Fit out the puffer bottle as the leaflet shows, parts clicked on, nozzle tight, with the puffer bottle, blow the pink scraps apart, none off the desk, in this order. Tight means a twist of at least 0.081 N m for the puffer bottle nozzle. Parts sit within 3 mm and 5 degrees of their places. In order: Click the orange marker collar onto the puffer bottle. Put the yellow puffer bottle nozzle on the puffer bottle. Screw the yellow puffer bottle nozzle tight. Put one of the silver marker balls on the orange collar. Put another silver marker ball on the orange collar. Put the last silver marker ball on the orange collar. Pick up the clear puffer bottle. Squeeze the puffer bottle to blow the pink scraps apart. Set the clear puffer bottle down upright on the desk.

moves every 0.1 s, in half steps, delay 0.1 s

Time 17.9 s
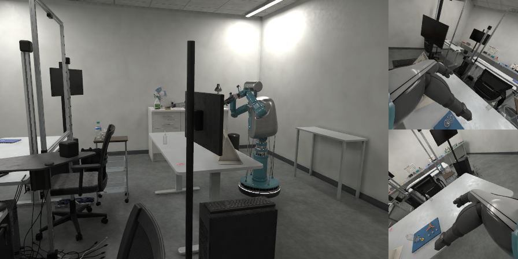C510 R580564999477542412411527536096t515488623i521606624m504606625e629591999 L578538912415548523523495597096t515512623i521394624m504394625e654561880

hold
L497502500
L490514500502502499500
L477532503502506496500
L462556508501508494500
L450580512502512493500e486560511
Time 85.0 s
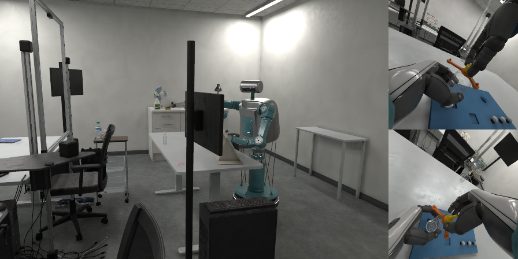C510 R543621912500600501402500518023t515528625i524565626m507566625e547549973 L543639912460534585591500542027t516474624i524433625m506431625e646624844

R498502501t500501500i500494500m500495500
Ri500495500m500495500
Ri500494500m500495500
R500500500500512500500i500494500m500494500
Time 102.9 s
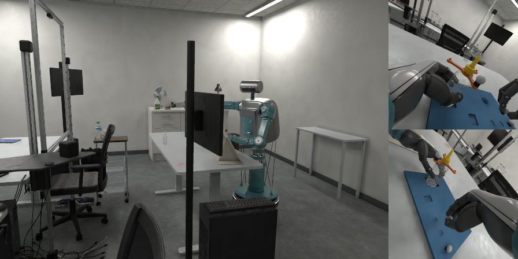C510 R540634948500600500431500428007t516534624i524555625m506556625e566558999 L542640912459536584589495546027t515474624i524433625m506431625e646625846

R481432423500488500500
R478438420500486500500
R474444415500482500500
R470452413500480500500e461462421
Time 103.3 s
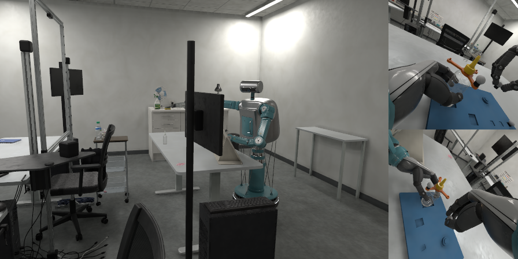C510 R535620931500600500439501421007t516534624i524555625m506556625e557552999 L542640912459536584589495546027t515474624i524433625m506431625e646625846

R468460410500476500500e465464420
R478472410498476501500e471476420 Li499504499m500507498
R498482409498476501500t500511497e475486419
R521494415500478500500t500512496i498494498e480494426
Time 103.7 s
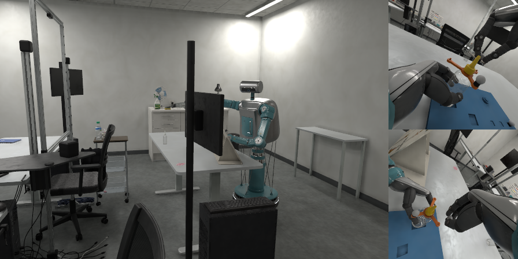C510 R531614912500600501453501412007t515534624i524555625m506556625e550546999 L542640912459536584589495546026t515474624i524433625m506432625e646625846

R537504425500480500500e485500432
R540512444497484500500
R529520469t500512497
R513522487500496500500
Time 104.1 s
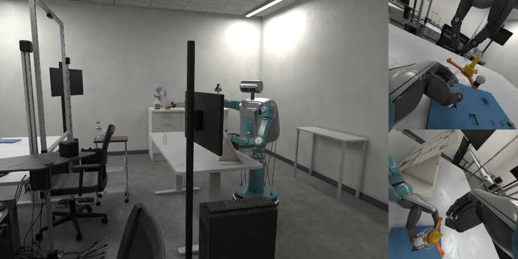C510 R538616900500600500464500407007t515534624i524556625m506556626e548547993 L542640912459536584589495546026t515474624i524433625m506432625e646625846

hold
hold
R500500500
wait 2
R500504500
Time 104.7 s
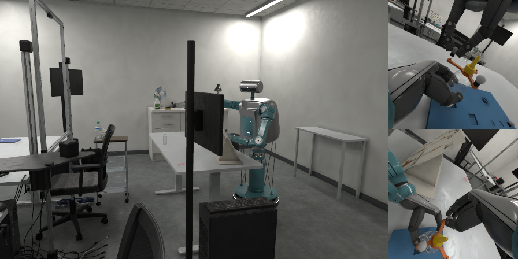C510 R539618900500600500464501407007t515534625i524555625m506556626e547548992 L542640912459536584589495546026t515474624i524433625m506432625e646625846

R501508502
R501510502
R501510502
R500510500
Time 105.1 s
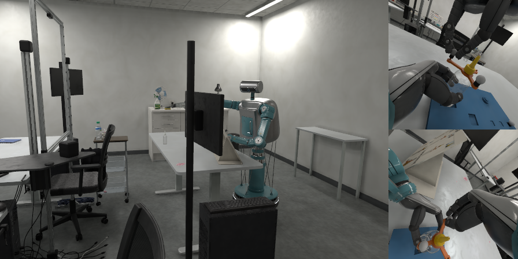C510 R539619900500600500464501407007t515534625i524555625m506556626e547549992 L542640912459536584589495546026t515474624i524433625m506432625e646625846

R500510500
R500508500
R500510500t501513496
Rt501514495i499493498m499493497
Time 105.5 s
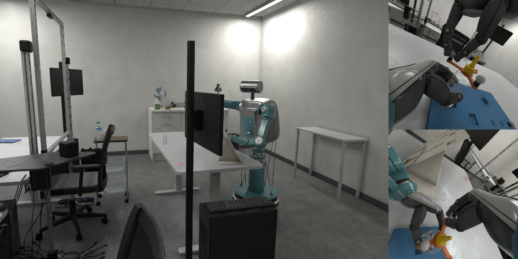C510 R539621900500600500464500407007t515535624i524556625m506557626e547550992 L542640911459536584589495546026t515474624i524433625m506432625e646625846

hold
R500500503
Ri498493497m500492497
hold
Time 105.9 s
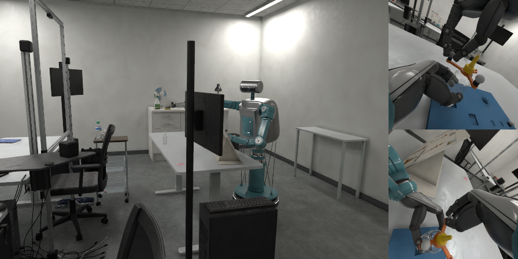C510 R539621900500600500464500407006t515535624i524555626m506557626e547550992 L542640911459535584589495546026t515474624i524433625m506432625e646625846

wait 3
Rt500507498i499497499m500496498
Rt500499500i500499500m500499500
Ri500501500m500501500
Rt500499500i500502500m500502500
Rt500498500i500502500m500502500
Rt500497500i500503500m500503500
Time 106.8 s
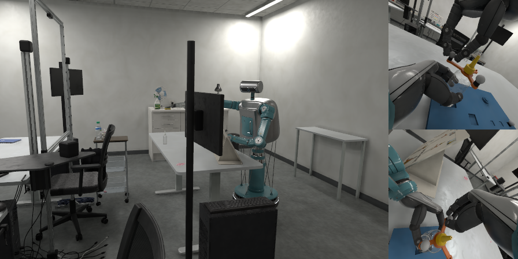C510 R539621900500600501464501407011t515533624i524558626m506559626e547550992 L542640912459536584589495546026t515474624i524433625m506432625e646625846

Rt500493500i500509500m500509500
Rt500495500m500507499
Rt500498500
hold
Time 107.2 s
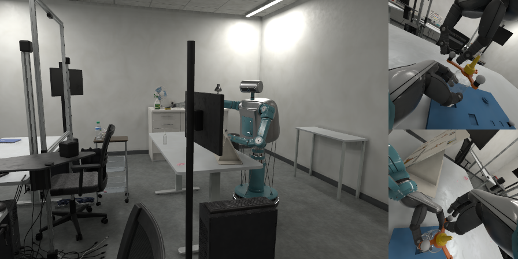C510 R539621900500600501464501407024t515527624i524566626m506566625e547550992 L542640912459536584589495546026t515474624i524433625m506432625e646625846

R500492500i499500500
R500476500
R495462507499504498500
R487456521499510498500
